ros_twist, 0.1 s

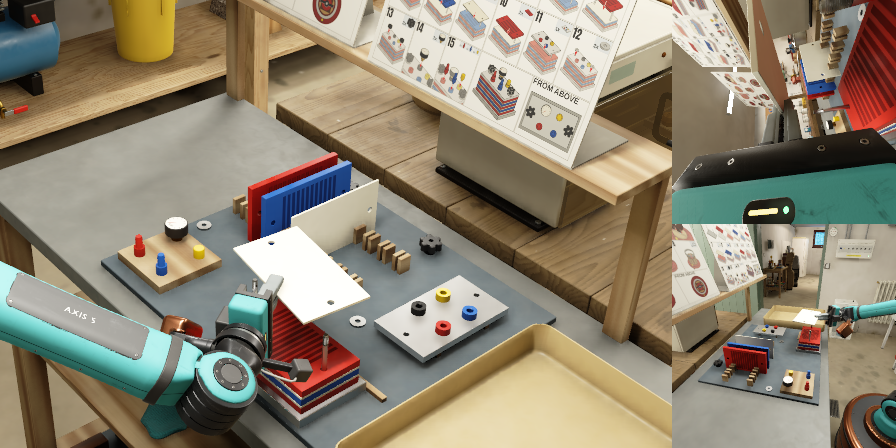R 526 -176 183, 88 48 3, 3 1 -100, 3. Base. Camera -331 -1087 1146, 60 56 -56, 71 -71 5

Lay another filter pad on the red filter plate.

twist: {linear: {x: -0.027, y: -0.019, z: -0.064}, angular: {x: 0.05, y: 0.06, z: 0.13}}
gripper: {position: 0.000}
cmd_vel: {linear: {x: 0.000, y: 0.000}, angular: {z: 0.00}}
